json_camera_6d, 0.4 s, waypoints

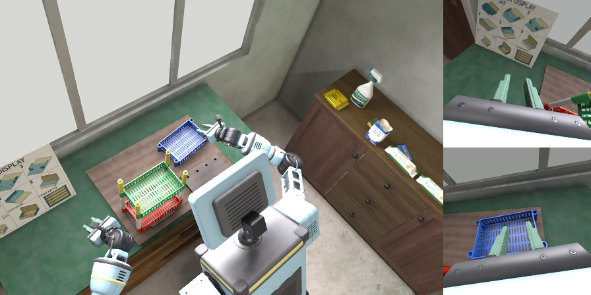R -100 -95 1916, -73 -21 65, 62 -61 50, 36. L -514 301 1487, -75 -16 64, 57 -64 51, 30. Base. Camera 2545, 16 -51 -84
{"right": {"position": [-0.100, -0.095, 1.916], "rotation": [-0.290, -0.766, -0.574, 0.620, -0.607, 0.497], "gripper": 0.036}, "left": {"position": [-0.514, 0.301, 1.487], "rotation": [-0.324, -0.748, -0.579, 0.571, -0.643, 0.511], "gripper": 0.030}, "base": [0.000, 0.000, 0.000]}

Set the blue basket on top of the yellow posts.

{"right": {"position": [-0.097, -0.118, 1.985], "rotation": [-0.269, -0.780, -0.564, 0.655, -0.578, 0.486], "gripper": 0.036}, "left": {"position": [-0.514, 0.301, 1.487], "rotation": [-0.324, -0.749, -0.579, 0.570, -0.642, 0.512], "gripper": 0.030}, "base": [0.000, 0.000, 0.000]}
